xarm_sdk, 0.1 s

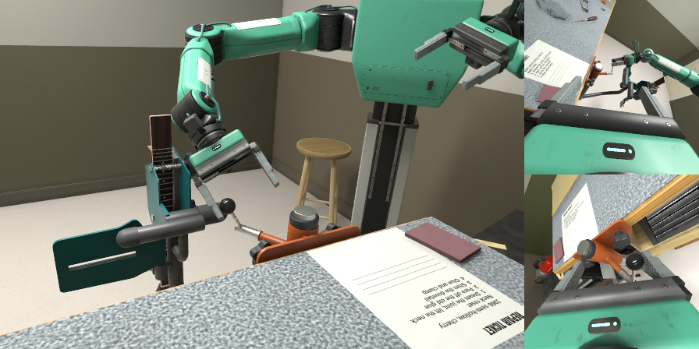R 750 -280 990, 39 69 -61, 51 -71 -48, 110. L 558 36 1236, 55 -70 -46, -62 -71 33, 110. Camera 1388 -83 1309, -89 -24 -38, -28 96 6
right.set_servo_cartesian([750.3, -280.3, 990.1, -141.7, -39.1, 9.5])
right.set_gripper_position(850)
left.set_servo_cartesian([557.8, 36.3, 1235.6, 144.4, -55.5, -10.8])
left.set_gripper_position(850)

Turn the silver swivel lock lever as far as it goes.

right.set_servo_cartesian([730.3, -275.4, 994.7, -147.3, -43.2, 20.2])
left.set_servo_cartesian([557.4, 36.6, 1235.7, 144.3, -55.6, -10.7])
